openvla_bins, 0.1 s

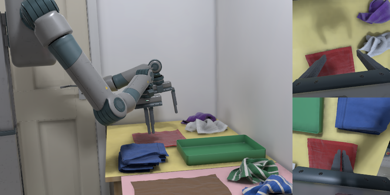R 23 157 1580, 12 98 18, -99 14 -7, 7. L 96 85 1802, 19 96 18, 98 -21 6, 120. Base. Camera 1267, -5 -98 -17

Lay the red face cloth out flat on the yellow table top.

121 137 127 128 127 130 17 128 128 128 128 128 128 240 128 128 128
